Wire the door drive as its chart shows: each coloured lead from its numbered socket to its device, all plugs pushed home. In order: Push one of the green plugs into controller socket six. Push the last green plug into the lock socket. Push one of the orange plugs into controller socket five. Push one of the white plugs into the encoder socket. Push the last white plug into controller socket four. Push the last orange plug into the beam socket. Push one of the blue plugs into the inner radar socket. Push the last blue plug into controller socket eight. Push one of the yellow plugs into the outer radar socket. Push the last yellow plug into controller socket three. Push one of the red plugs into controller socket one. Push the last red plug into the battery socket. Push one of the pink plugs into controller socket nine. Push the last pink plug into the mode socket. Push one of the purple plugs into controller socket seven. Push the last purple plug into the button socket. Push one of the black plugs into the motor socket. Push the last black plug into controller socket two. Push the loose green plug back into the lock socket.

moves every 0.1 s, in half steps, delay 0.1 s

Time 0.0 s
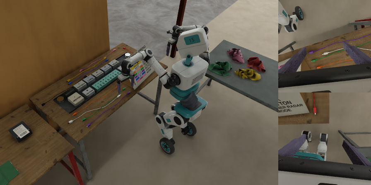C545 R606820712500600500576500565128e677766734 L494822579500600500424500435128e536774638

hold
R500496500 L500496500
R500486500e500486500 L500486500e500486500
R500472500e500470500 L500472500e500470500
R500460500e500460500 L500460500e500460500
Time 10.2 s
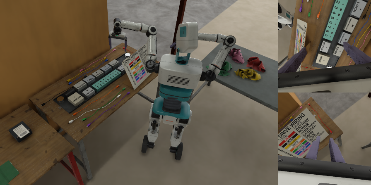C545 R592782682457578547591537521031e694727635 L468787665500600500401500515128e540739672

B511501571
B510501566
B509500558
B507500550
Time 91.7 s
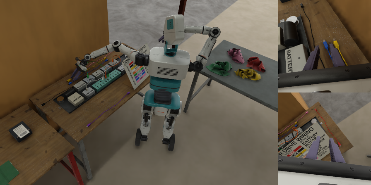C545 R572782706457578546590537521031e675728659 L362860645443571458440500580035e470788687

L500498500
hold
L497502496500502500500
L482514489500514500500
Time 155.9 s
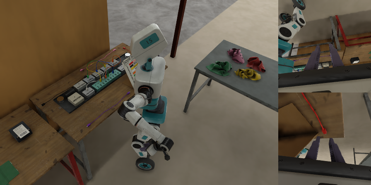C545 R572855729527573437591502541031e552762712 L527816439455581538435500424031e500742457

R508528476
R505516485
hold
hold
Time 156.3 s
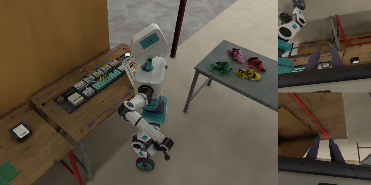C545 R573860725527570434592500538031e553764712 L527816439455581538435500424031e500742457

hold
R505516485500494500500
R513530471500488500500
R513534471500488500500
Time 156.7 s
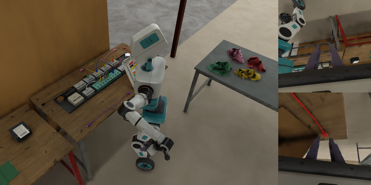C545 R574862723529571435591500541031e552763712 L527816439455581538435500424031e500742457

R510530480500490500500
R506526487500494500500
R502520491
R501512496
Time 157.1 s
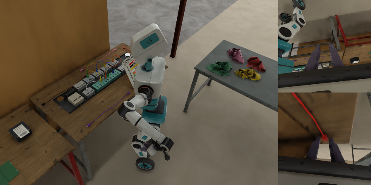C545 R576868719533570437588500547031e552764712 L527816439455581538435500424031e500742457

hold
R500502500500498500469
hold
hold
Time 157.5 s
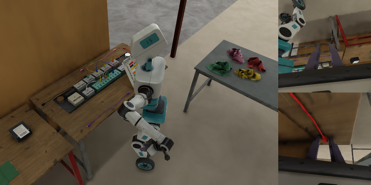C545 R576869719534570437588500547031e552764712 L527816439455581538435500424031e500742457

hold
hold
hold
hold
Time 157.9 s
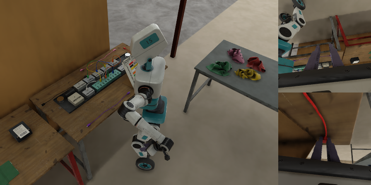C545 R576869719533570437588500547014e552764712 L527816439455581538435500424031e500742457

hold
R502474500
R502444502
R496416511502500500500
R492400520502498500500
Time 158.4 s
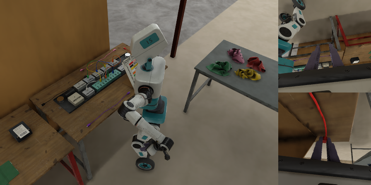C545 R576861719534571438588500547014e550756710 L527816439455581538435500424031e500742457

R486396535504496501500
R484398546506494501500
R483400558508490500500e492460479
R480404565512486500500e492466481
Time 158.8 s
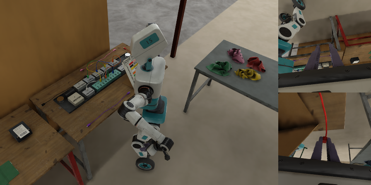C545 R573838728535574443586498551014e546744704 L527816439455581538435500424031e500742457

R481408569516482501500
R481408571521478502500
R485406570527474501500
R491408567531470502500
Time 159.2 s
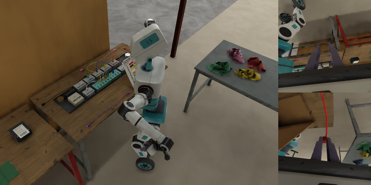C545 R569818743542581460578491562014e544735698 L527816439455581538435500424031e500742457

R495412560533466502500
R498418553533466502500
R500430541529470503500
R502446530525476501500e546460454
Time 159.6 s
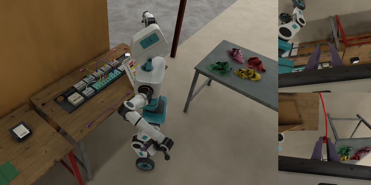C545 R567799756546588492561475576014e544722686 L527816439455581538435500424031e500742457

R503452526523478502500e601476466
R503452528523476504500e629494473
R506446529527474503500e628510477
R506434533533468502500e632530477
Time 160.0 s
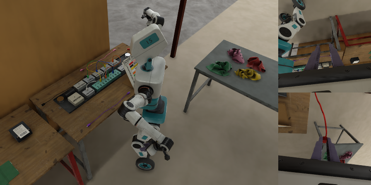C545 R568787762544589517547462580014e569720680 L528816439455581538435499424031e500742457

R505422536537462503500e634548476
R508414539541458502500e626564478
R510408541543458502500e610574481
R509414537541460502500e586572483
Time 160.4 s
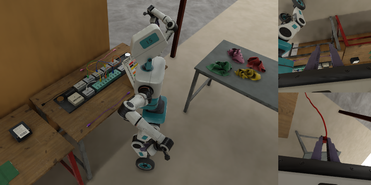C545 R569770769531579553524440576014e596733675 L528816439455581538435500424031e500742457

R508424529535466503500e565568489
R506438521527474503500e545560499
R503454518520480500500e529550504
R500476512512488500500e515530505
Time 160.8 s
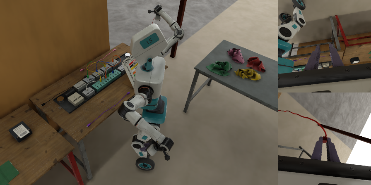C545 R571754775514564576510423563014e607746674 L528816439455581538435500424031e500742457

R501492504
hold
hold
hold
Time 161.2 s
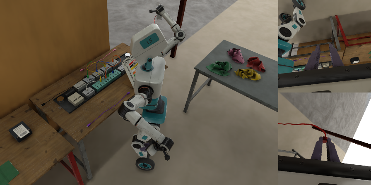C545 R571752776511561578507421561014e607747674 L527816439455581538435500424031e500742457

hold
hold
hold
hold
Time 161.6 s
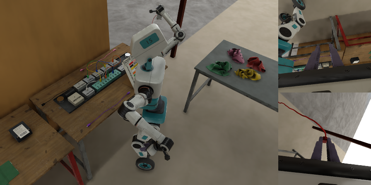C545 R571752776512561578507421561014e607747674 L527816439455581538435500424031e500742457

hold
hold
hold
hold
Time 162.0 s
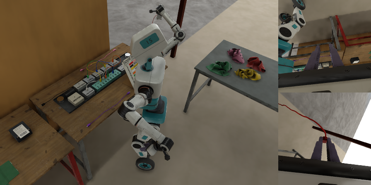C545 R571752776512561578507421561014e607747674 L527816439455581538435500424031e500742457

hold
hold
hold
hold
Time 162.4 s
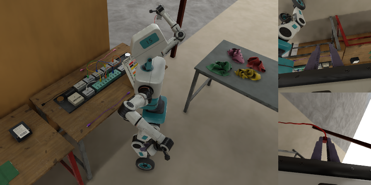C545 R571752776512561578507421561014e607747674 L527816439455581538435500424031e500742457

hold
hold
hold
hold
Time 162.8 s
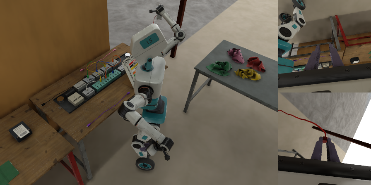C545 R571752776512561578507421561014e607747674 L527816439455581538435500424031e500742457

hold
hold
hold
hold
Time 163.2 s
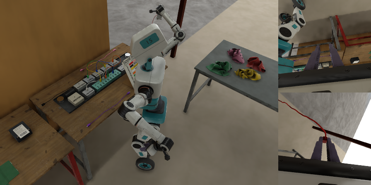C545 R571752776512561578507421561014e607747674 L527816439455581538435500424031e500742457

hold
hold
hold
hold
